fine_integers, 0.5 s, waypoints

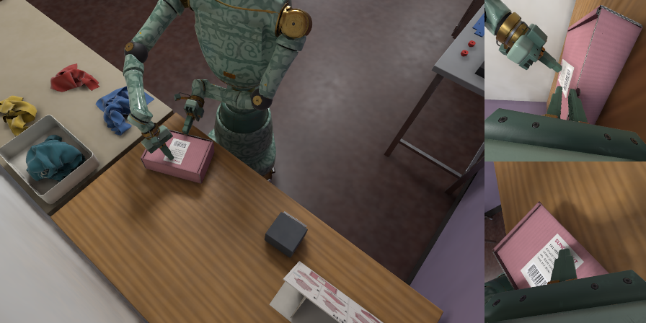R 587 -55 101, 11 52 -85, 92 -38 -11, 0. L 450 -61 103, 96 14 -23, -23 -3 -97, 13. Base. Camera 1131 528 1334, -45 -22 -86, -43 91 0
58741,-5525,10106,-22645,-14632,-5388,0,44967,-6119,10309,-14504,12567,-9935,1331,0,0,0

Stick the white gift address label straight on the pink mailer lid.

58191,-5561,9865,-22665,-14680,-5276,0,44299,-6029,6934,-14773,12846,-9700,1426,9,5,-7
